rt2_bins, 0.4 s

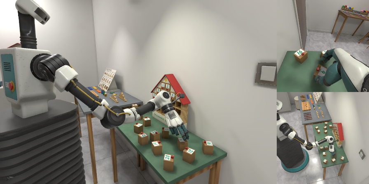R 422 -639 85, 25 -33 -91, -80 -60 0, 53, tips 15 13 125, 24 81 125, 6 81 125, -10 40 66, -21 40 59. Base. Camera -318 -856 506, 80 54 -24, 56 -83 -2

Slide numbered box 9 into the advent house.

0 127 130 112 128 128 126 113 128 128 128 128 128 128 128 128 128 128 128 128 128 128 128 128 128 128
